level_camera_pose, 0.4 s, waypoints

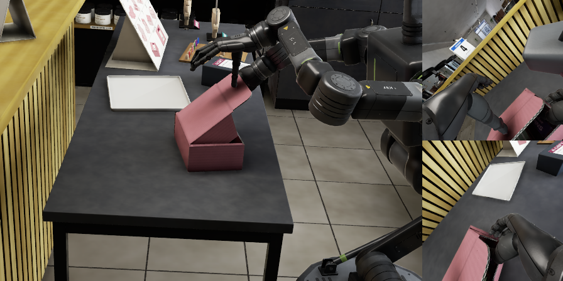R 71 700 1723, -58 58 -57, -40 40 82, 30, tips 17 24 124, 21 68 125, 4 70 125, -12 66 121, -27 68 110. L 53 590 1638, -34 94 -7, 94 33 -6, 96, tips 15 11 123, 21 -105 125, 4 -106 125, -12 -107 122, -28 -103 103. Base. Camera 1614, 3 43 90, 100 -7 0
R518675681442558443460540582030t500500500i500500500m500500500r500500500l500500500 L513648659466594493594533494096t500500500i500500500m500500500r500500500l500500500 B500500500

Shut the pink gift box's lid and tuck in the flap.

R519674681444558441457540581040t499495500i500505500m499504500r500509500l500509500 Lt501502500i500498500l499499500
